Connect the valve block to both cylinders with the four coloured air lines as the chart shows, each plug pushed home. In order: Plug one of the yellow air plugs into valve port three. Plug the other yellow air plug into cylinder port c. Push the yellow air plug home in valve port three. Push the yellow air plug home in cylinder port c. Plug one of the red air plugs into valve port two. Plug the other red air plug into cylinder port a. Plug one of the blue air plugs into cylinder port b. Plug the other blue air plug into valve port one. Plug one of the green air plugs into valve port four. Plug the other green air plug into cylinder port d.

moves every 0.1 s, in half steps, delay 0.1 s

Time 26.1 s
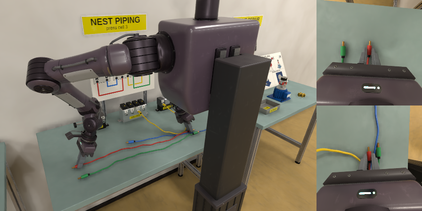C527 R545676510538592504552482417012e562559536 L409676438465591478448500585012e412557407

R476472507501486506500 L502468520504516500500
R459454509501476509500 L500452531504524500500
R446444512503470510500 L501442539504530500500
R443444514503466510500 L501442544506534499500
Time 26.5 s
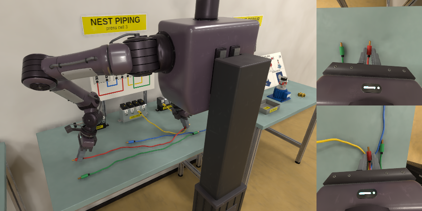C527 R536666513531594511566487427014e559552536 L408667445462592488463497593014e411552402

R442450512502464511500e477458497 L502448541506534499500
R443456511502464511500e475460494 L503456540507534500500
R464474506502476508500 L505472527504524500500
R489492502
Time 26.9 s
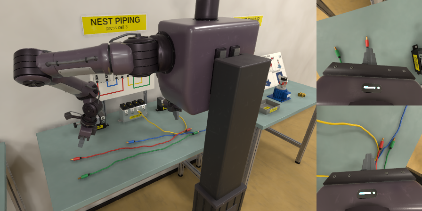C527 R524658515521596519583493445000e555544536 L408658453462592501486493599000e411548396

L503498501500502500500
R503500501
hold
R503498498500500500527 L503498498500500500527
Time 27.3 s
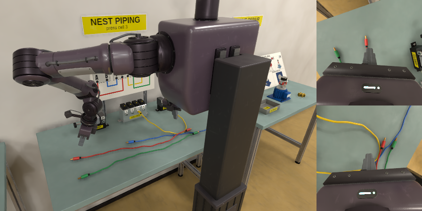C527 R524658515521596519583493445000e555544536 L408658453462593501487493599000e411548396

R510498494504506502500 L503498498498498501500
R522498489508512505500 L504498500497494502500
R532498483510516508500 L507498500497490502500
R539498479513522511500 L507500500495488503500
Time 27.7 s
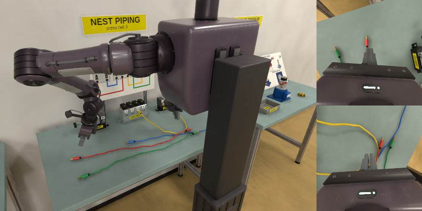C527 R527657513519596522579499438018e557545536 L409658453461592498483495598014e411548399

R543500479515524510500 L505506497493486504500
R543502479515524510500 L502514496493484504500
R542512481513524511500 L497520495495488503500
R539522488512522509500 L493522497497494502500
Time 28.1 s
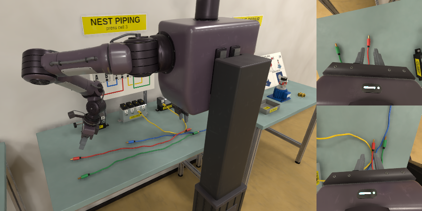C527 R536658509516594530565512425027e558549536 L409661452460591490473499596027e411551407

R528524497509514506500 L495516496498496501500
R515520502504506502500 L498510497
R509512504
R503504501
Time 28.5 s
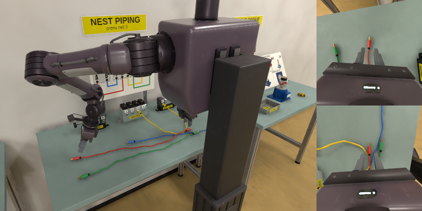C527 R540663509516593532560517422027e558553536 L408664452460591488471500596027e411552408

R502500499501500502500
hold
hold
R504510502500502500492 L496508498
